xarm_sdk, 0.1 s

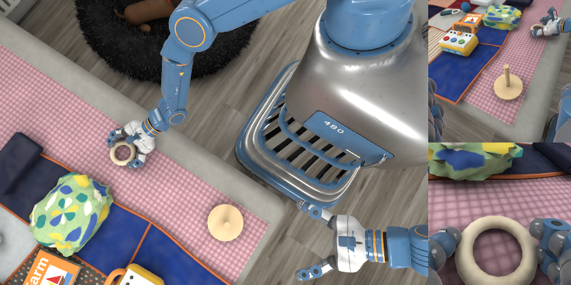R 486 -495 22, 83 -36 -42, -33 -93 13, 67, tips 0 -48 116, 15 37 116, -15 46 117. L 415 37 280, 45 -73 -51, -87 -49 -6, 115, tips 0 72 116, 15 -71 117, -15 -71 117. Camera 463 -167 939, -17 -11 -98, -55 83 0
right.set_servo_cartesian([485.7, -494.6, 22.4, 162.4, -63.7, -3.8])
right.set_gripper_position(497)
right.move_thumb(0.0, -48.1, 115.5)
right.move_index(15.2, 36.8, 116.5)
right.move_middle(-15.2, 46.4, 117.3)
left.set_servo_cartesian([415.4, 36.9, 280.0, -173.1, -59.2, -66.3])
left.set_gripper_position(850)
left.move_thumb(0.0, 72.0, 115.6)
left.move_index(15.2, -70.7, 117.3)
left.move_middle(-15.2, -70.7, 117.3)

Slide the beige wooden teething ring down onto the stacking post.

right.set_servo_cartesian([485.3, -493.8, 34.0, 161.4, -63.2, -3.0])
right.set_gripper_position(381)
right.move_thumb(0.0, -39.8, 114.7)
right.move_index(15.2, 36.9, 116.4)
right.move_middle(-15.1, 37.0, 116.4)
left.set_servo_cartesian([415.5, 36.6, 279.9, -173.1, -59.2, -66.3])
